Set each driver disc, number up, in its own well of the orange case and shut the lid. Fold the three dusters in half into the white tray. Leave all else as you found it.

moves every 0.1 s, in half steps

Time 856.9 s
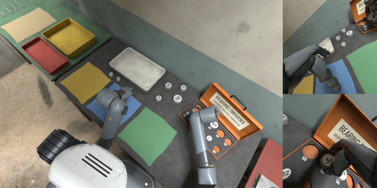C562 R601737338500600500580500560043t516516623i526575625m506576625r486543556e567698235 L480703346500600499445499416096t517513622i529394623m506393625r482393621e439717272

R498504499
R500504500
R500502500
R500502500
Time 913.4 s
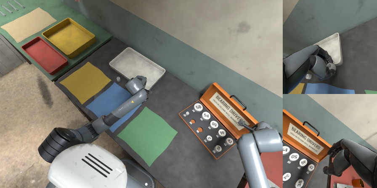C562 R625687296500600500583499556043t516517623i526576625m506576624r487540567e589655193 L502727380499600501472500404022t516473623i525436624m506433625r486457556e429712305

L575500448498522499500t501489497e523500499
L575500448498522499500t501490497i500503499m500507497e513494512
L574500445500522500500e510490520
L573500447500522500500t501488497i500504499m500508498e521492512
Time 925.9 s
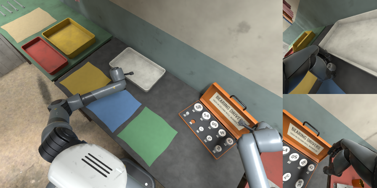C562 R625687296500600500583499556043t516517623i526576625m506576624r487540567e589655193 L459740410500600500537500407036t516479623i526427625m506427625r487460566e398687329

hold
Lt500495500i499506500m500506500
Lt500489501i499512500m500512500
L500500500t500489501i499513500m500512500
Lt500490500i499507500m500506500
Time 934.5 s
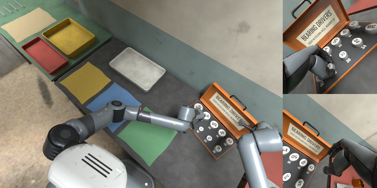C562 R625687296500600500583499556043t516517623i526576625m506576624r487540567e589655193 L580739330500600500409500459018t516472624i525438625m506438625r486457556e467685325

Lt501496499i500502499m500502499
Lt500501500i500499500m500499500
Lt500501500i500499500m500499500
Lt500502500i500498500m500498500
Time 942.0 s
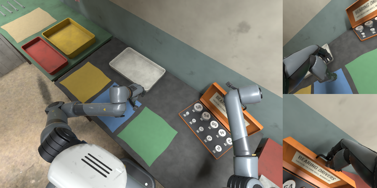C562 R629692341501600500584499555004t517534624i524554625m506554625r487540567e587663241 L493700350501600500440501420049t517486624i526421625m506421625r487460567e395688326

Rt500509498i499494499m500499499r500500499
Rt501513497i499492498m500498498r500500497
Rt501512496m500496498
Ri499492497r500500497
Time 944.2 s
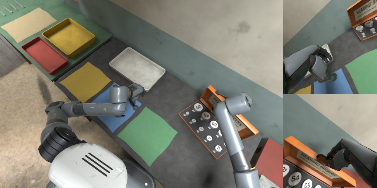C562 R617690333509599507583489555000t517536624i524552625m506554624r486543556e590665229 L494700350500600500440500420049t517486624i526421625m506421625r487460567e395688326

R455500467506500492500
R456498468506500492500
R456500468506500492500
R456504468507500490500
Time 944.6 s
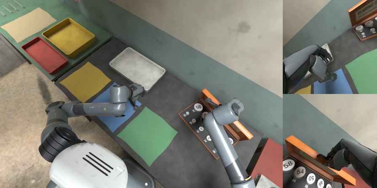C562 R607692327516598511582481554001t517536624i524552625m506554624r486543556e590668221 L494700350500600500440500420049t517486624i526421625m506421625r487460567e395688326

R455506467507500490500
R456510468506500492500
R461510472505500494500
R467508474503500492500
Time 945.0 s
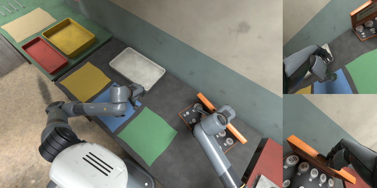C562 R599695322522596515580473553001t517536624i524553625m506554624r486543556e588671214 L494700350500600500440500420049t517486624i526421625m506421625r487460567e395688326

R475506480502500494500e499500484
R485502487502500497500e501496491
R491496491
hold
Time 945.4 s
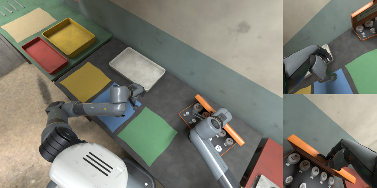C562 R596697320524596517580470553001t517536624i524553625m506555624r486543556e588672212 L494700350500600500440500420049t517486624i526421625m506421625r487460567e395688326

hold
hold
R495496494
R489502492500500497500t500512496i499491497
R482510487501500496500
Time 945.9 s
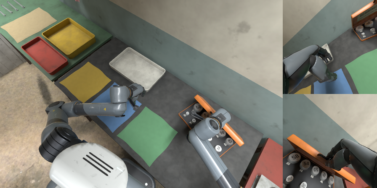C562 R595698319526595517579469553001t517536624i524553625m506554624r486543556e588672212 L494700350500600500440500420049t517486624i526421625m506421625r487460567e395688326

R476518482504500495500
R469524478506500492500
R466528475506500492500
R466532475506500492500
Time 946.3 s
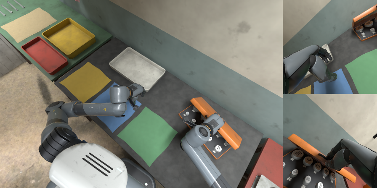C562 R589704315531593521577462551001t517536624i524553626m506554624r486543556e586675208 L494700350500600500440500420049t517486624i526421625m506421625r487460567e395688326

R469534478506500492500m500498499
R472532480503500492500
R476530482503500492500
R482522487
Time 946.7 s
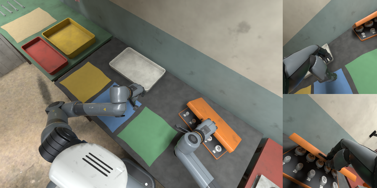C562 R584710312537590524575456549001t517536624i524553625m506554624r486543556e584679205 L494700350500600500440500420049t517486624i526421625m506421625r487460567e395688326

R489512492501500498500
R494506495
R495502496
hold
hold
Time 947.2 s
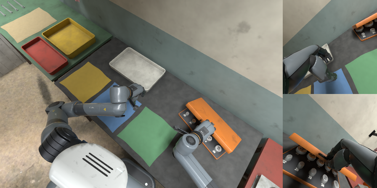C562 R584712312537589525575455549001t517536624i524553625m506554624r486543556e583681205 L494700350500600500440501420049t517486624i526421625m506421625r487460567e395688326

R495504496
R494508495500498497500
R489516492501498496500e498500496
R485526489504498495500
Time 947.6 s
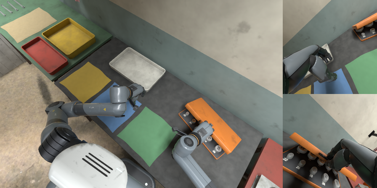C562 R582714311539588526573453549000t517536624i524552625m506554624r486543556e583681204 L494700350500600500440501420049t517486624i526421625m506421625r487460567e395688326

R484532488505500494500
R481538486505500494500
R482538487505500494500i499491496m500499500
R483538490505500494500
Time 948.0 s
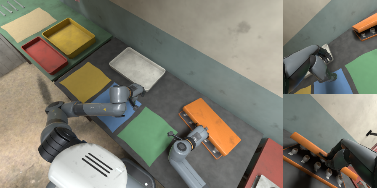C562 R579722309544585529571447547000t517537624i524552625m506554624r486543556e580684203 L494700350500600500440501420049t517486624i526421625m506421625r487460567e395688326

R485536489502500494500
R489530492502498494500
R492522494
R494514495501500498500e499502504
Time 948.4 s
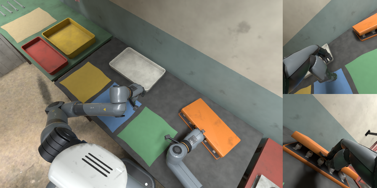C562 R577728307547583531569444546000t517537624i524552625m506554624r486543556e578687202 L494700350500600500440501420049t517486624i526421625m506421625r487460567e395688326

hold
R498502499
hold
hold
hold
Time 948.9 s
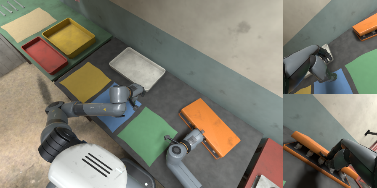C562 R577729307547583531569444546000t517537624i524552625m506554624r486543556e578687203 L494700350500600500440501420049t517486624i526421625m506421625r487460567e395688326

R498500499
R498502499501500498500
R497504498
R497506498m500497498
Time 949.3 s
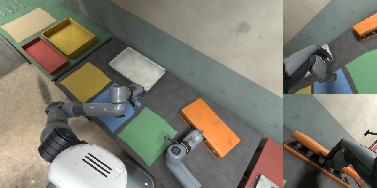C562 R577729307548582531568443545000t517538623i524552625m506554624r486543556e578688203 L494700350500600500440501420049t517486624i526421625m506421625r487460567e395688326

R497508498501500498500
R497508498
R497506498501500498500
R497506498
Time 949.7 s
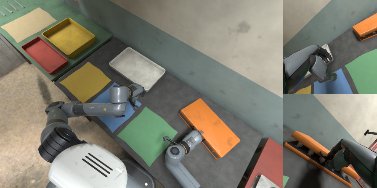C562 R577731307549581532568442545000t516538623i524552625m506553623r486543556e577689203 L494700350500600500440501420049t517486624i526421625m506421625r487460567e395688326

R497506498500500497500
R497506498
R498506499501500498500
R497508498
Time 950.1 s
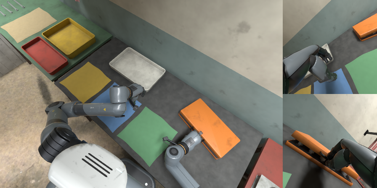C562 R577733307550580532567441544000t516538623i524551625m506553623r486543556e576690203 L494700350500600500440501420049t517486624i526421625m506421625r487460567e395688326

R497508498501500498500t502510497i499491497m500499500
R498508499501498498500
R498506499501498498500
R498506499501500498500
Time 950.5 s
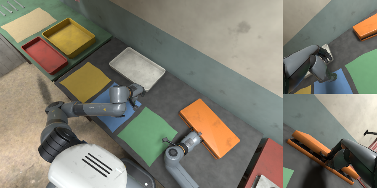C562 R576735307551580533566439544000t517537624i524551625m506553624r486543556e576690203 L493700350501600500440501420049t517486624i526421625m506421625r487460567e395688326

R497508500501500498500
R497508500501500498500
R498506499501500498500
R498506499501500498500
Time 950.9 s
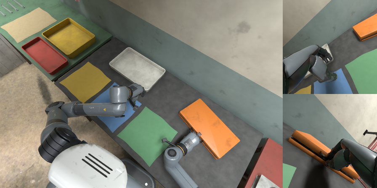C562 R576737306552579534566438543000t517537624i524551625m506553624r486543556e575691203 L494700350500600500440501420049t517486624i526421625m506421625r487460567e395688326

R498506499501500498500
R498506499501500498500
R497506500
R497504500
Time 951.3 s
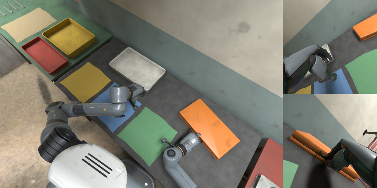C562 R576739306552578534565437543000t517537624i524551625m506553624r486543556e574692203 L494700350500600500440501420049t517486624i526421625m506421625r487460567e395688326

hold
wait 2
R500500500
R500502500
hold
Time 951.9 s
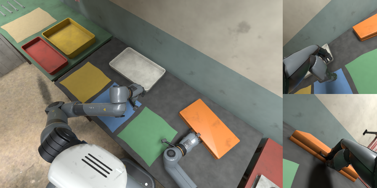C562 R576739306552578534565437543000t517537624i524551625m506553624r486543556e574692203 L493700350501600500440501420049t517486624i526421625m506421625r487460567e395688326

R500504500
hold
R500504500
R499506502
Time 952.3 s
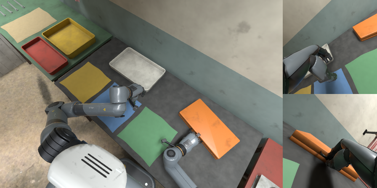C562 R576739306553578534565437543000t517538623i524551625m506552624r486543556e574692203 L493700350501600500440501420049t517486624i526421625m506421625r487460567e395688326

R500496500500500500500
hold
hold
R498498499
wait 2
R496500499t502508498i499492497
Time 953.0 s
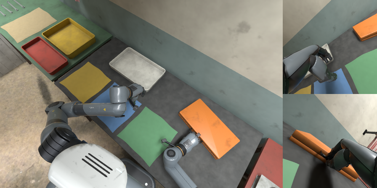C562 R576739306552578535565437543000t517539623i524551625m506552623r486543556e574692203 L493700350500600500440501420049t517486624i526421625m506421625r487460567e395688326

R496504499t501503499i500497499
R497504498t500499500i500501500
Ri500501500m500501500
Rt500498500i500501500m500502500
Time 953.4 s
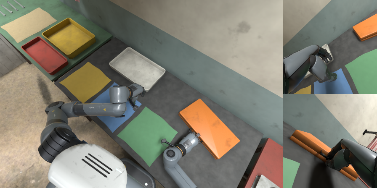C562 R576740306553578535565437543000t517537623i524554626m506553624r486543556e574693203 L493700350501600500440501420049t517486624i526421625m506421625r487460567e395688326

Rt500497500i500501500m500503500
Rt500494500i501508500m500506500r500500501
Rt500495500i501511499m500508500r500499505
Rt500497500i501509498m500509501r500497506
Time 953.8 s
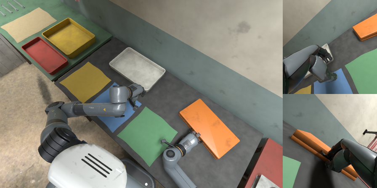C562 R575740306552578534565437543010t517532623i525562625m506557623r487542559e574693203 L493700350501600500440501420049t517486624i526421625m506421625r487460567e395688326

Ri500503499m500509501r500498507
Ri500499500m500509502r500499505
R503498502m500509502r500500504
R502496501i500498500m500509503
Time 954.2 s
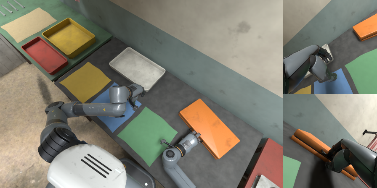C562 R575740306553578535565437543013t517532623i525563625m506560623r487541565e573693203 L493700349501600500440501420049t517486624i526421625m506421625r487460567e395688326

R498492499r500500502 L502502497e506510495
R492484494m500508503 L504502495e513520489
R485478489m500501501 L504504491e514522488
R481466486498498503500m500495499 L504504488500498500500e517524487
